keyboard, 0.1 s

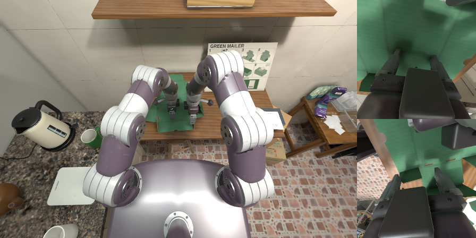R 75 720 442, 1 100 -2, -4 2 100, 91. L -41 777 500, 0 100 0, 7 0 -100, 80. Base. Head 0 60. Camera 792, 0 87 50, 100 0 0

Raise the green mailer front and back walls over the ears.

R> a1 r3 w9 x1
